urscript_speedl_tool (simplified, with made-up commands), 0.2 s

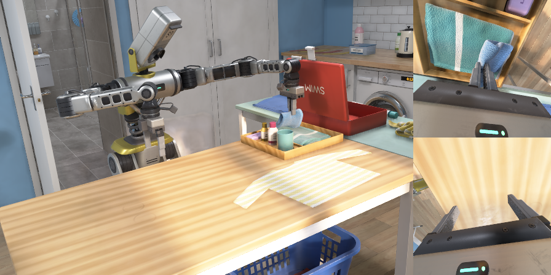R -225 508 1447, 0 100 0, 52 0 -85, 110. L 347 529 1869, 0 100 0, -52 0 85, 8. Base. Camera 650, -2 32 95, 100 7 0

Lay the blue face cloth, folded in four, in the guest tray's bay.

right: speedl(in_tool([0.000, 0.000, 0.000, 0.00, 0.00, 0.00]), a=5)
right: rq_move(1)
left: speedl(in_tool([0.002, -0.151, 0.088, 0.00, 0.00, 0.00]), a=5)
left: rq_move(242)
set_base([0.000, 0.000, 0.00])
